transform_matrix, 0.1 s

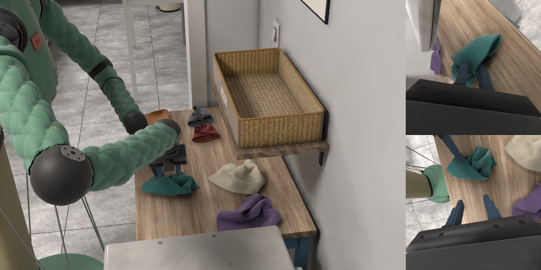R 519 -236 942, 0 38 -93, 100 1 0, 45. L 487 -76 825, 33 -66 -67, -30 60 -74, 23. Base. Camera 495 -1550 1871, 9 85 -52, 99 -12 -3
right matrix: -0.005 1.000 -0.004 0.519 0.926 0.006 0.377 -0.236 0.377 -0.001 -0.926 0.942; gripper: 0.045
left matrix: -0.894 -0.303 0.330 0.487 -0.448 0.599 -0.663 -0.076 0.003 -0.741 -0.671 0.825; gripper: 0.023
base: 0.000 0.000 0.000

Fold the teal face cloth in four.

right matrix: -0.005 1.000 -0.004 0.519 0.926 0.006 0.377 -0.236 0.377 -0.002 -0.926 0.942
left matrix: -0.894 -0.297 0.336 0.486 -0.448 0.599 -0.663 -0.073 -0.004 -0.743 -0.669 0.825; gripper: 0.013
